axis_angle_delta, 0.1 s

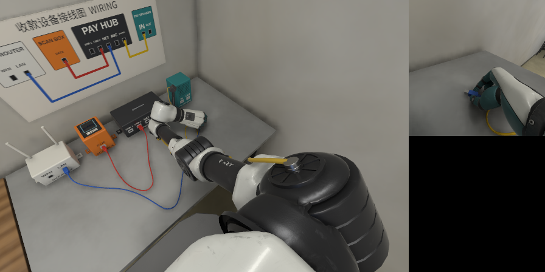R 501 -455 16, 19 -54 -82, -84 -53 15, 2, tips 16 35 124, 16 59 125, 6 44 67, -10 41 59, -21 40 54. Base. Head -43 52. Camera 55 -55 662, 44 -42 -79, -68 -74 1

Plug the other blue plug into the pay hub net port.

position: 0.0 0.0 0.3; gripper: 0.0; thumb: -0.1 0.5 -0.2; index: 0.1 -0.6 -0.2; middle: 0.0 0.0 0.1; ring: 0.0 0.0 0.0; little: 0.0 0.0 0.0
base: 0.0 0.0 0.0
